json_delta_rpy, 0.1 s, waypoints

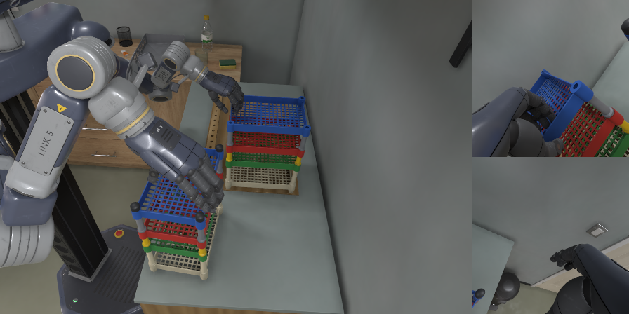R 561 -209 524, 0 0 -100, 100 0 0, 96, tips 15 -12 123, 21 106 124, 4 106 125, -13 107 122, -28 104 102. L 484 295 310, 34 15 -93, -94 12 -33, 24, tips 15 -28 124, 21 -68 125, 4 -66 125, -12 -65 121, -27 -68 110. Base. Camera 733 -520 945, -19 68 -71, 95 30 4

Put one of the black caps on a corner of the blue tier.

{"right": {"position": {"x": 0.0, "y": 0.6, "z": 0.2}, "rotation": {"roll": 0.0, "pitch": -0.1, "yaw": 0.0}}, "left": {"position": {"x": 0.2, "y": 0.6, "z": 0.6}, "rotation": {"roll": 0.4, "pitch": -0.3, "yaw": 0.1}, "grip": 0.27, "thumb": {"thumb_x": 0.0, "thumb_y": 1.0, "thumb_z": 0.0}, "index": {"index_x": -0.5, "index_y": 0.2, "index_z": -0.2}, "middle": {"middle_x": 0.1, "middle_y": -1.8, "middle_z": 0.1}, "ring": {"ring_x": 0.0, "ring_y": -2.4, "ring_z": 0.0}, "little": {"little_x": 0.3, "little_y": -2.6, "little_z": -0.2}}, "base": {"forward": 0.0, "left": 0.1, "turn_left": 0.0}}
